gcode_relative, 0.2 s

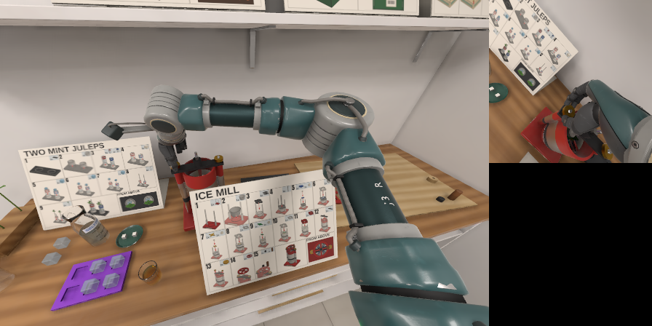R 575 91 265, 0 1 -100, 96 28 0, 19, tips 16 29 124, 24 62 125, 6 66 126, -10 41 57, -22 41 52. Base. Head -14 37. Camera 138 -22 573, 77 -20 -61, -25 -97 0

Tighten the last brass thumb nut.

G91 G1 X0.0 Y1.1 Z-0.1 A-0.3 B0.1 C-23.5 S4.6
